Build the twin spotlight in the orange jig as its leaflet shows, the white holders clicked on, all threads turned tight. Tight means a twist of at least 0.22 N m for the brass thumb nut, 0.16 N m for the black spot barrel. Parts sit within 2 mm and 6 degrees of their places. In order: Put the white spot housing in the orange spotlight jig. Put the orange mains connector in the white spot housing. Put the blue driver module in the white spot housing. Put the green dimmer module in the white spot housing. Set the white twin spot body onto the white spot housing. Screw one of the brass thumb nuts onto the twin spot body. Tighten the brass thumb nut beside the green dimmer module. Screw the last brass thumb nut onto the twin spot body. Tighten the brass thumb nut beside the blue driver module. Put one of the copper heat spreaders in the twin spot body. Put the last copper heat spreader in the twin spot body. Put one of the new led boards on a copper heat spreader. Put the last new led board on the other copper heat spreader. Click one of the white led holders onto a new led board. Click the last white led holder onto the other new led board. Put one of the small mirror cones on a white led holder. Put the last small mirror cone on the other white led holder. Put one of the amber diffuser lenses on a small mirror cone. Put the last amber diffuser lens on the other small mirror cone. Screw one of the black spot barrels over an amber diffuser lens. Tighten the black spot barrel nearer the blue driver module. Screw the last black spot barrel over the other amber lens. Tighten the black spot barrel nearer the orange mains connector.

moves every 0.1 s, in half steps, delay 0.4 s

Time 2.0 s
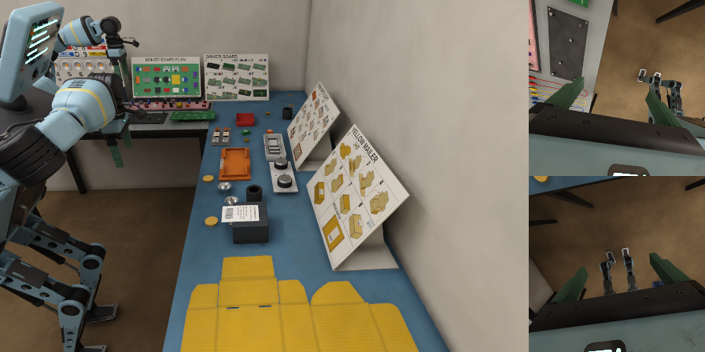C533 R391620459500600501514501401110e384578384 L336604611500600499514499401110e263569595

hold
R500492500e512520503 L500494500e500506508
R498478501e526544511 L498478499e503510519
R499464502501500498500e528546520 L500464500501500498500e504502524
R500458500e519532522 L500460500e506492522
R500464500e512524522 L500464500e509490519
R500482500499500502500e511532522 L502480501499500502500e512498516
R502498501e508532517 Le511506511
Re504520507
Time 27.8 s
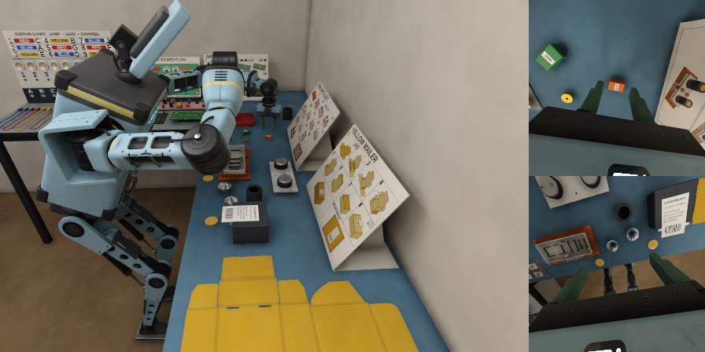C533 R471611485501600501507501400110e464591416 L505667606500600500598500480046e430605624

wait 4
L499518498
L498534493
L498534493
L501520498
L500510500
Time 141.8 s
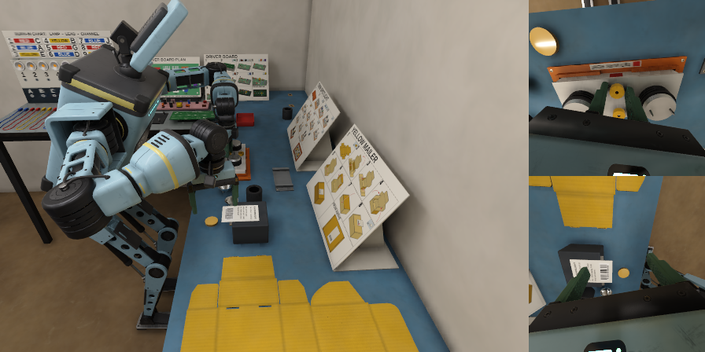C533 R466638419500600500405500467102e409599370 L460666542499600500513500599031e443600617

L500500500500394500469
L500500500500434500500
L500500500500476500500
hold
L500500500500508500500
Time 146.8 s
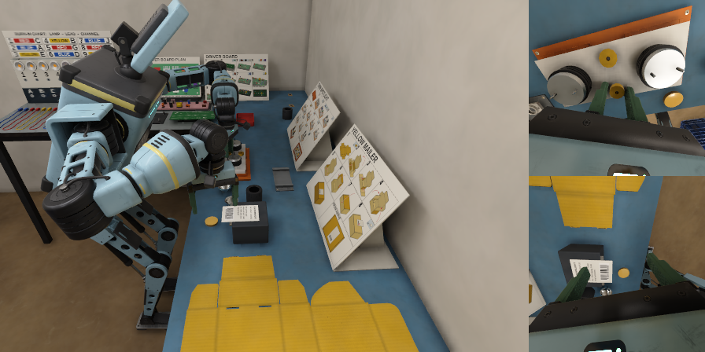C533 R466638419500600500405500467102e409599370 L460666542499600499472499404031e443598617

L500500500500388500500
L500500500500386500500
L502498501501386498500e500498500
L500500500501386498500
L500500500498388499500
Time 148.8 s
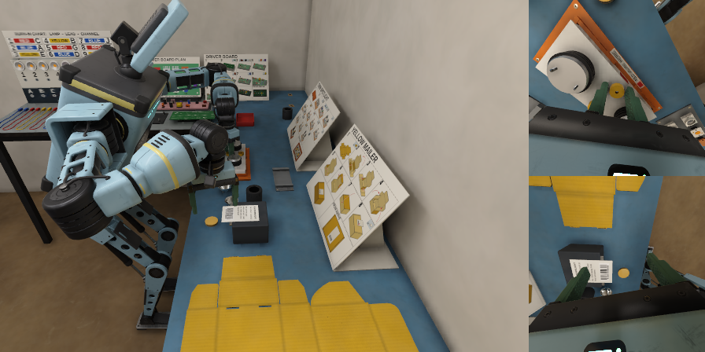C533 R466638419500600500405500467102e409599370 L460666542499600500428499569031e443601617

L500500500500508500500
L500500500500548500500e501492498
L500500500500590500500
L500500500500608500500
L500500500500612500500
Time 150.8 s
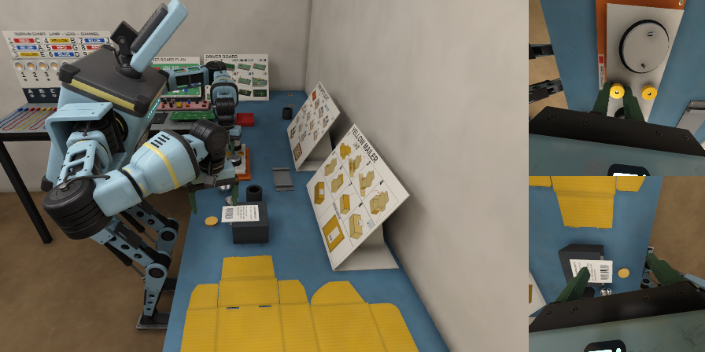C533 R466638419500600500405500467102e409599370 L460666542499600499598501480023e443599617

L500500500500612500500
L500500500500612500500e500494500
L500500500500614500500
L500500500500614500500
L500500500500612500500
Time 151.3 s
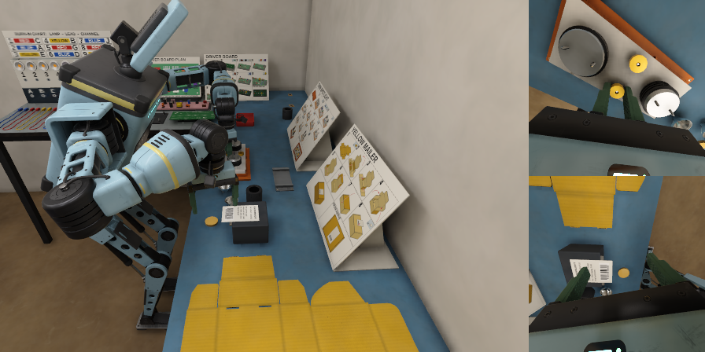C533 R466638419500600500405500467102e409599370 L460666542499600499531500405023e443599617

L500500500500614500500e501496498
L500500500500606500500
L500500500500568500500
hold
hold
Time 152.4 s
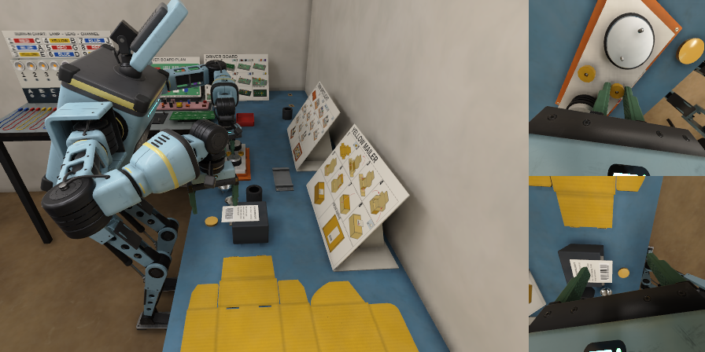C533 R466638419500600500405500467102e409598370 L460666542498600500409498459023e443598617

L500500500500452500500
L500500500500410500500e499498502
L500500500500392500500
L500500500500388500500
L500500500500388500500e499500502
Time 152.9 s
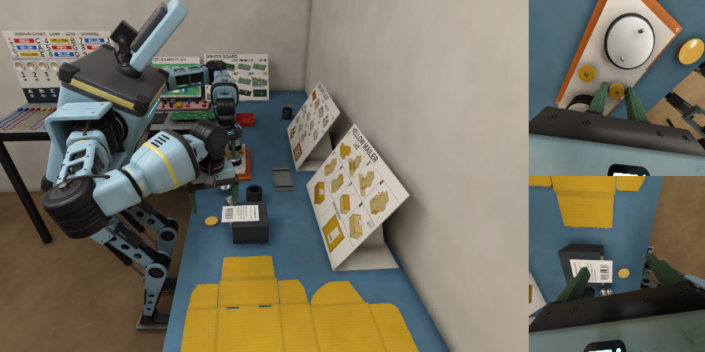C533 R466638419500600500405500467102e409598370 L460666542498600500410498457031e443598617

L500500500500388500500
L501500498500388500500
L500500500500386500500e500500500
L500500500500386500500
L500500500500386500500
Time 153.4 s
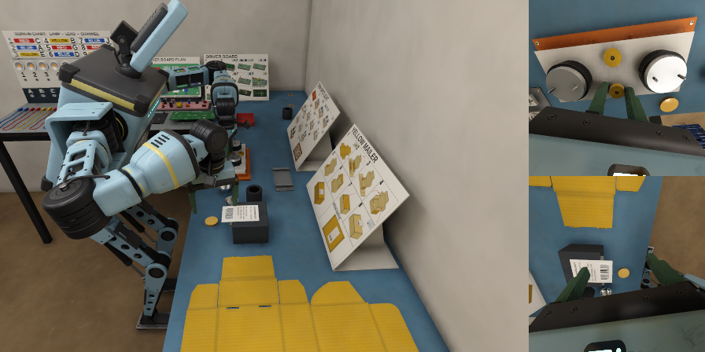C533 R466638419500600500405500467102e409599370 L460666542499600499483499401031e443598617

L500500500500388500500e500500500
L502500501501388498500
L500500500501388498500
L500500500500386500500e500502500
L500500500498386499500
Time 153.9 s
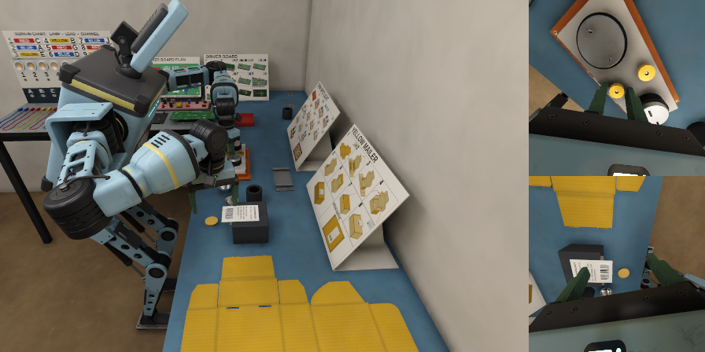C533 R466638419500600500405500467102e409599370 L460666542499600499577501437031e443599617

L500500500500388500500
L500502500500386500500e500500500
L500500500500386500500
L500500500500388500500
L500500500500388500500e502502501
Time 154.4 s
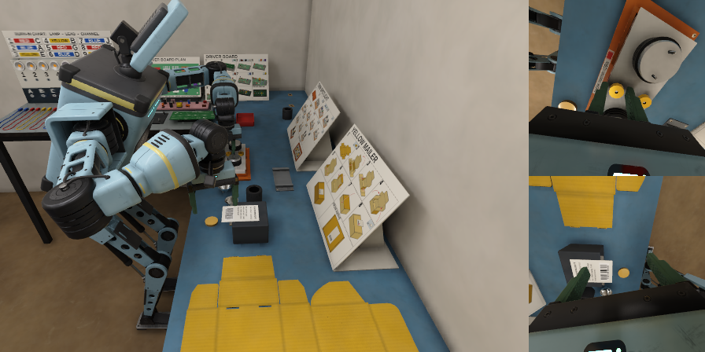C533 R466638419500600500405500467102e409599370 L460666542500600500593500536031e443599617

L500500500500388500500
L498500499500386500500
L500498500500386500500e498500499
L500500500500388500500
L500500500500388500500
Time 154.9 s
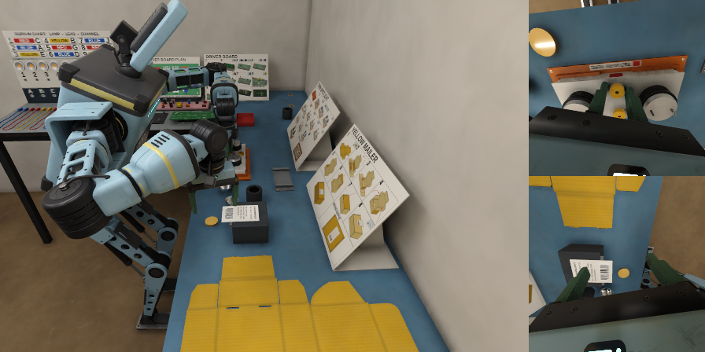C533 R466638419500600500405500467102e409599370 L460666542499600500514500599031e443600617

L498504499500394500469e502506501
L500500500500434500500
L500498500
L502498501500496500500
L500498500500506500500
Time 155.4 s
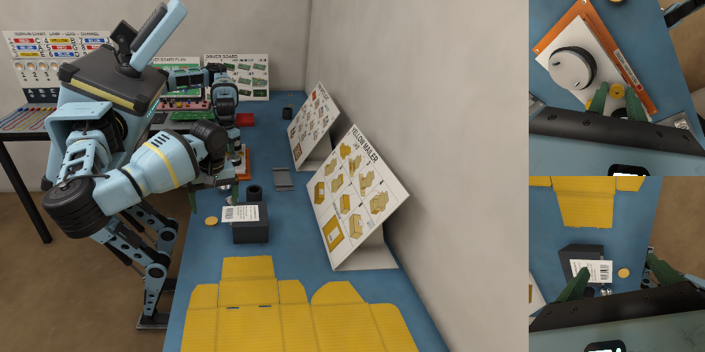C533 R466638419500600500405500467102e409598370 L460666542499600500421499561031e443601617

L500498500500546500500
L500498500500586500500
L500498500500604500500e501492498
L500498500500606500500
L500498500500606500500
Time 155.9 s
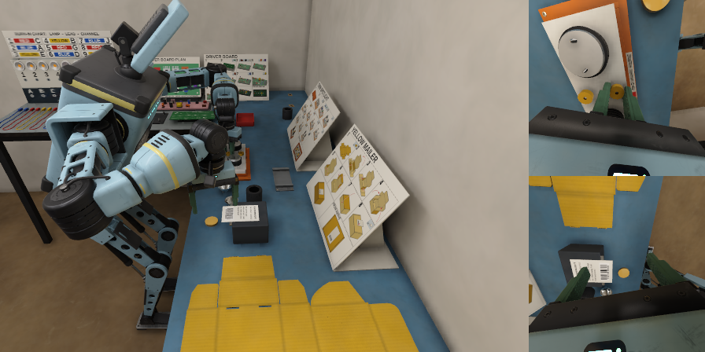C533 R466638419500600500405500467102e409599370 L460666542499600500407499536023e443601617

L500498500500608500500
L500498500500608500500e501492498
L500498500500608500500
L500498500500608500500
L500498500500608500500
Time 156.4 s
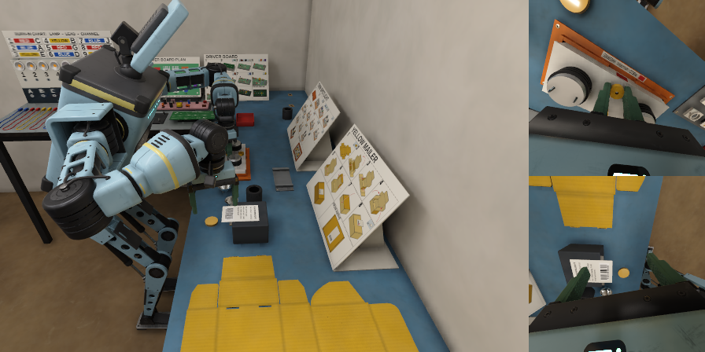C533 R466638419500600500405500467102e409599370 L460666542499600500471500596022e443601617

L500498500500608500500e501492498
L500498500501606498500
L500498500500606500500
L500498500500608500500
L500498500500608500500e501494498
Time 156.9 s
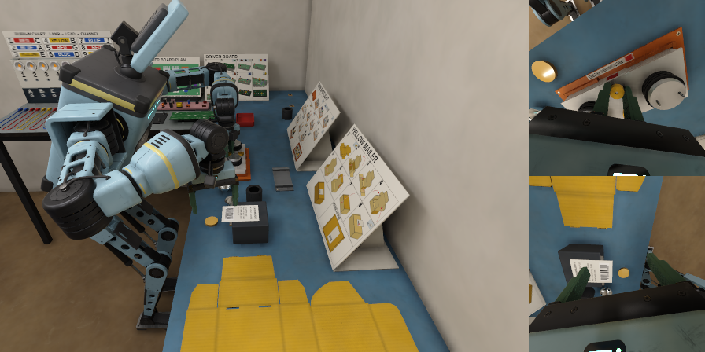C533 R466638419500600500405500467102e409599370 L460666542499600500566501575022e443600617

L500498500500608500500
L501498498500608500500
L500498500500608500500
L500498500500606500500e501492498
L500498500500600500500
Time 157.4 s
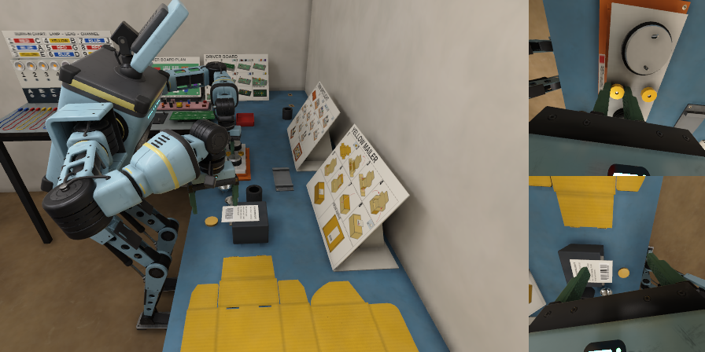C533 R466638419500600500405500467102e409599370 L460666542499600499599501485022e443599617

L500498500500564500500
hold
hold
hold
hold
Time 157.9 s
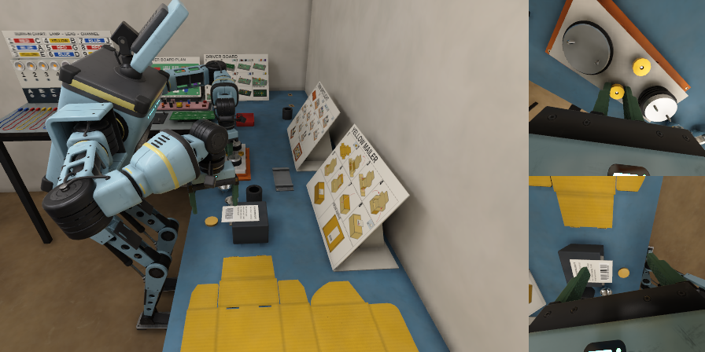C533 R466638419500600500405500467102e409599370 L460666542499600499543500410022e443598617

hold
L500496500
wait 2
L501496498501542498500
L501496498501574498500
L500496500500556500500
L500496500500522500500
hold
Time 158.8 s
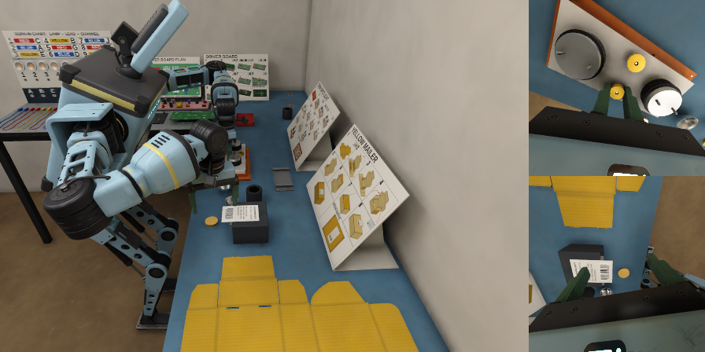C533 R466638419500600500405500467102e409599370 L460666542499600499531500405022e443599617

hold
L500496500500542500500
L498496499500576500500e500492500
L498498499500558500500
L500498500500524500500
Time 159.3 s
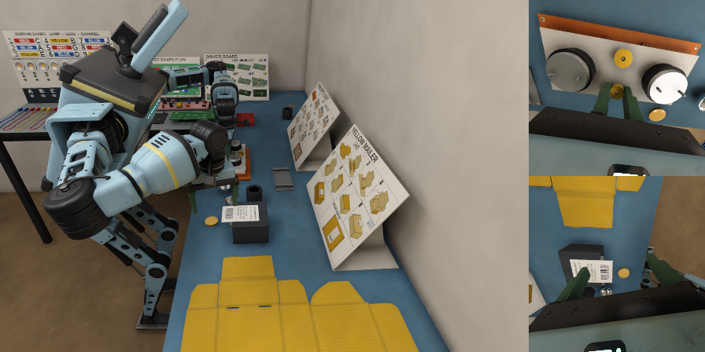C533 R466638419500600500405500467102e409599370 L460666542499600499499499400022e443599617

hold
L500496500
L500496500500502500511
hold
hold
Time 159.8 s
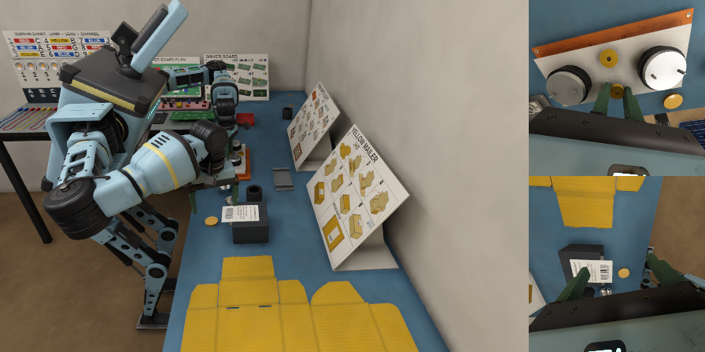C533 R466638419500600500405500467102e409599370 L460666542499600499464499407023e443598617

hold
hold
hold
hold
hold
L500502500
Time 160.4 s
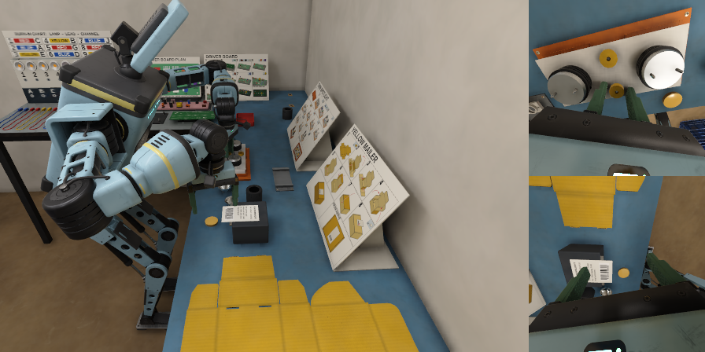C533 R466638419500600500405500467102e409599370 L460666542499600499463499407034e443598617

L500504500
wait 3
L500476500
L499454504
L496436515500490500500
L489432532500476500494
L480452565500454500500e455474558
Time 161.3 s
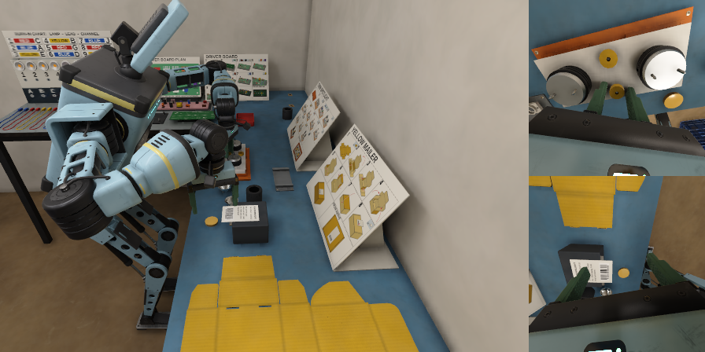C533 R466638419500600500405500467102e409599370 L460666542499600499463499407034e443598617

L474480595500434500500e431484585
L469496612500424500500
L467500613500422500500
L466502615500420500500
L469502614500420500500
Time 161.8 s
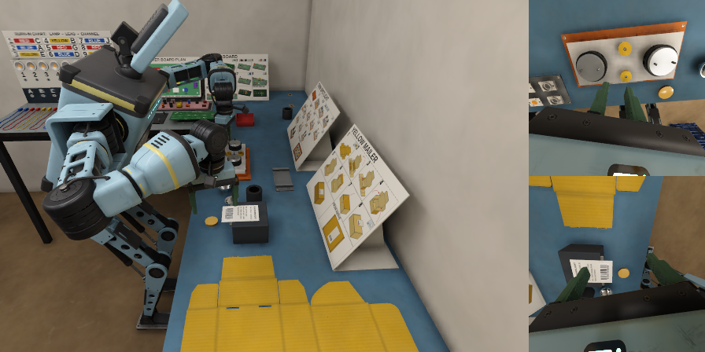C533 R466638419500600500405500467102e409599370 L458652550499600499481499402028e437591625

L466506615500420500500e384512561
L466508615502420501500
L466510615500420500500
L467516611500422500500
L469534606502428501500
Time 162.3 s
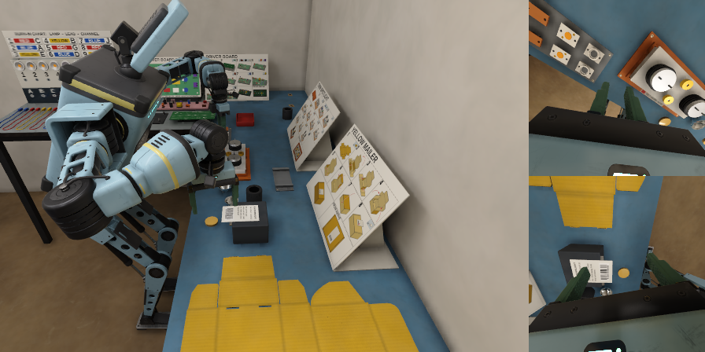C533 R466638419500600500405500467102e409599370 L449652581500600499552499415028e410594648

L474554596502434501500
L478562579500446500500
L482556559500458500500
L488538538502474501500
L495520519502486501500
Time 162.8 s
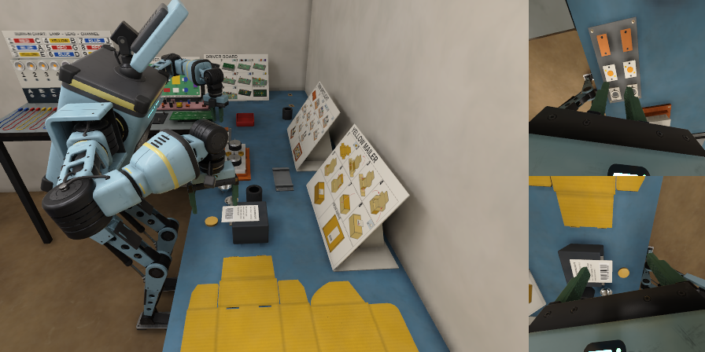C533 R466638419500600500405500467102e409599370 L441656611501600499596499472028e378600657

L500508508
hold
L500500500
hold
hold
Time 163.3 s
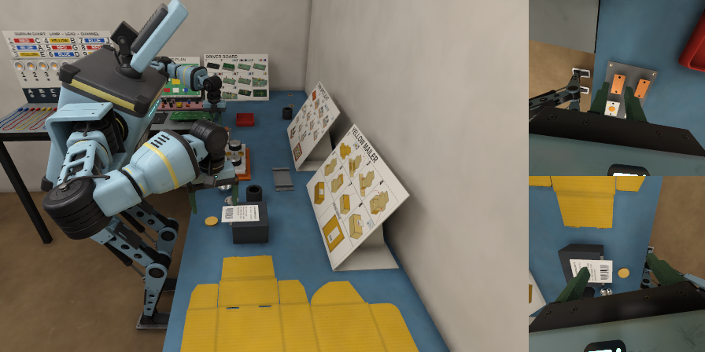C533 R466638419500600500405500467102e409599370 L436668625500600500600500506028e367603658

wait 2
L501512496
L503524497
L502522499
L500514500
L500508500
hold
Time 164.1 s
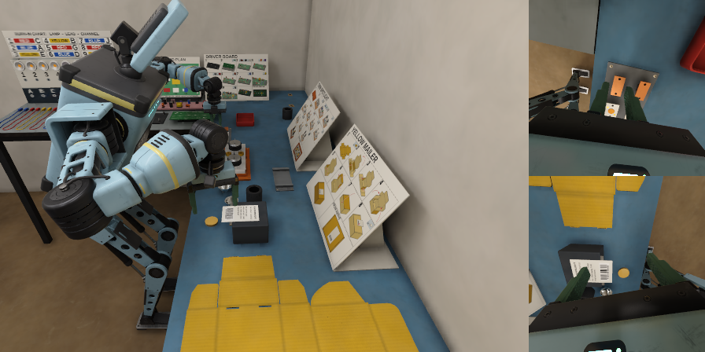C533 R466638419500600500405500467102e409599370 L437671625500600500600500506028e367603658

L500500500
L500500500500500500472
hold
hold
hold
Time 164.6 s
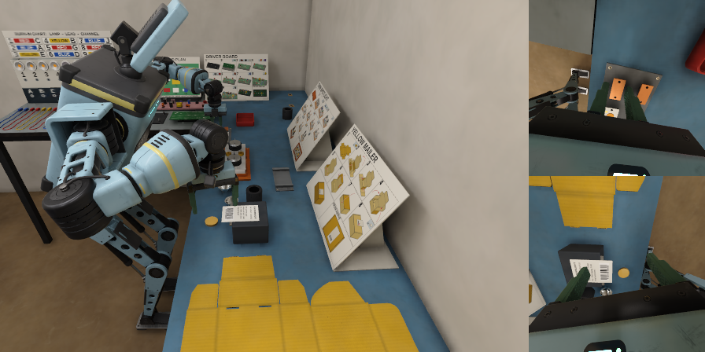C533 R466638419500600500405500467102e409599370 L437673625500600500600500506028e368603658

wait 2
L502476494
L504450485
L514430458
L523422430498500501500
L532434405
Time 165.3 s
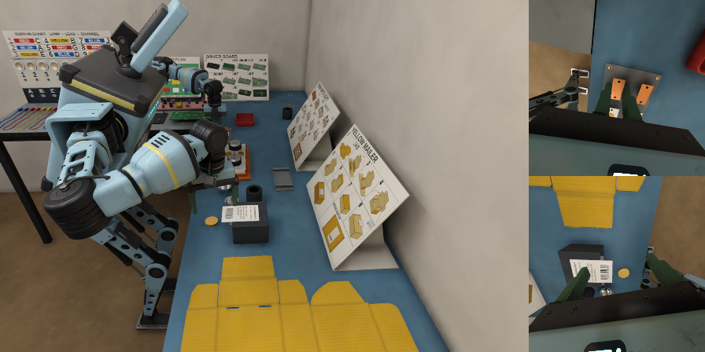C533 R466638419500600500405500467102e409599370 L437673625500600500600500506019e368603658

L536454392e611470487
L538472384e623464474
L539482380e627464462
L537490380
L539490380
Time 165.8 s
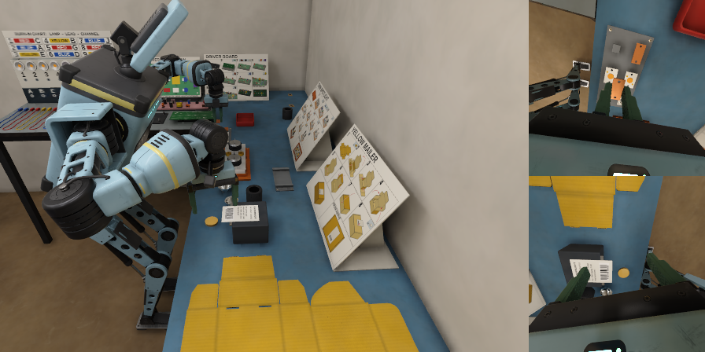C533 R466638419500600500405500467102e409599370 L442655608500600500600500506019e379600657

L539494380
L540498378
L540498378e600484409
L539500380e590486400
L539500380e578488397
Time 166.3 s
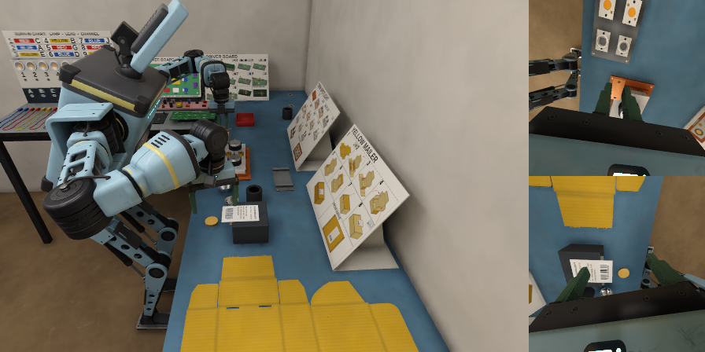C533 R466638419500600500405500467102e409599370 L453651575499600500600501506019e413592646

L538502384
L535500395
L527504416
L518508449
L510514480
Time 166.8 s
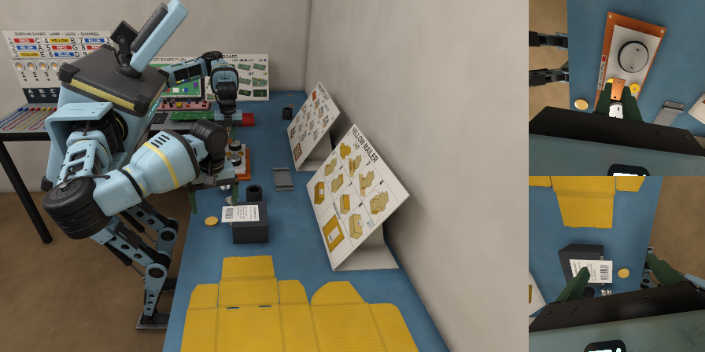C533 R466637419500600500405500467102e409599370 L463651543499600500600501506019e440588620

hold
L501504502
hold
hold
hold
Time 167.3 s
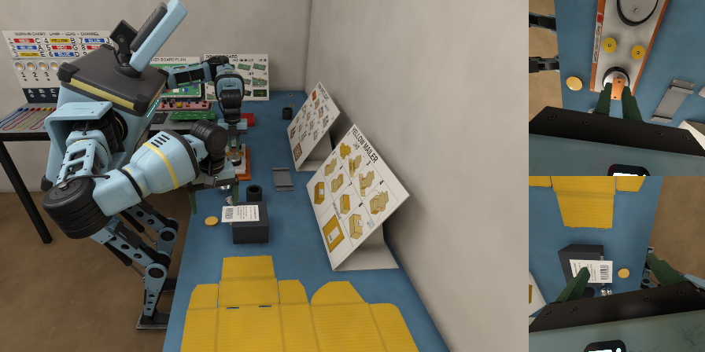C533 R466638419500600500405500467102e409598370 L468653527499600500600501506019e449590602

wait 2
Re502512499 L497504495e504508495
L496510491e506514493
L498512493
L501506496
L501512498
L500518500
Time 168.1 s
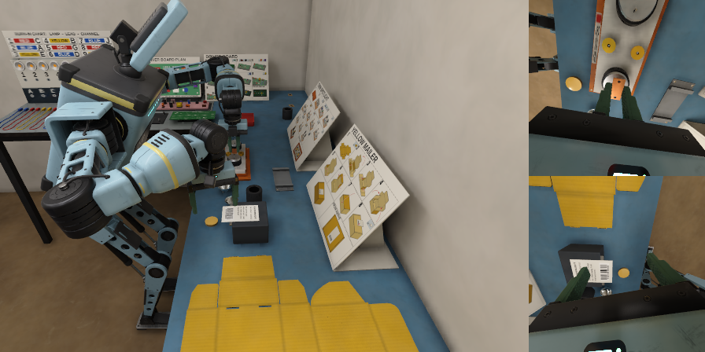C533 R466638419500600500405500467102e409599370 L468654527499600499600501506019e449591602

L500516500
L500512500
hold
L500502500
hold
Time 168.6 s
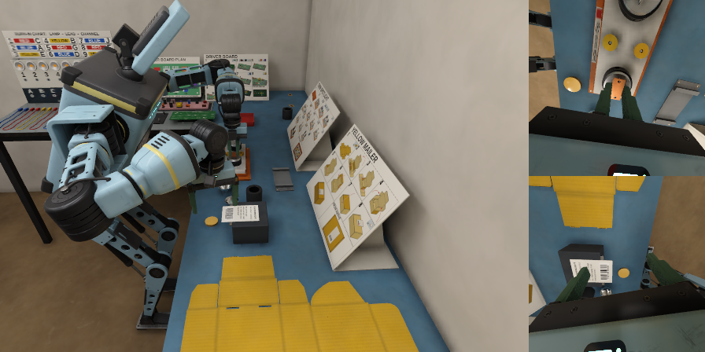C533 R466638419500600500405500467102e409600370 L468657526499600500600501506019e450593601

hold
L500500500502500501510
L500500500502500501509
hold
hold
hold
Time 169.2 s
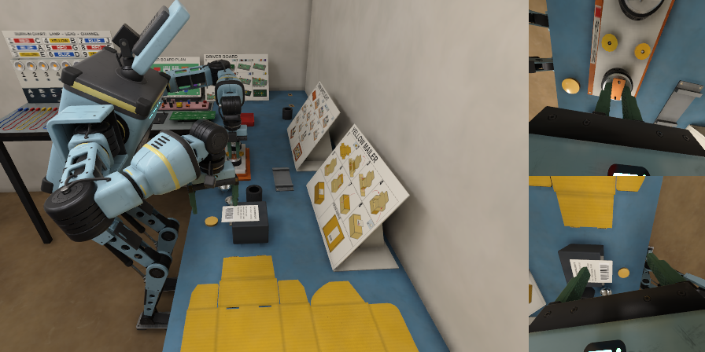C533 R466638419500600500405500467102e409600370 L468659526499600500600501506019e450594601

hold
L499478504
L496458515
L492460545
L485476579
L479490606498500499500e448492600
L476498618
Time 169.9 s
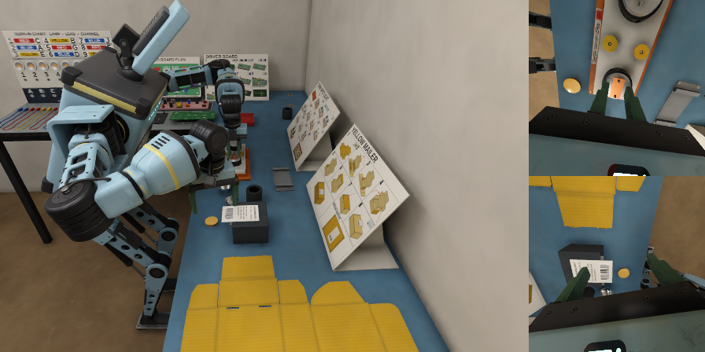C533 R466638419500600500405500467102e409600370 L468656527499600500600501506028e450593601

L474500624
L474504626502500501500
L476500626
L476502624
L474504626e392510576
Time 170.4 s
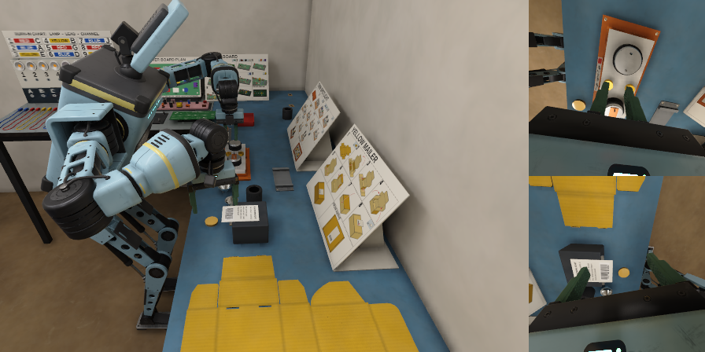C533 R466638419500600500405500467102e409599370 L463651552500600499600500506028e439590622

L474506626
L474508624
L474514624
L478530618
L479550608
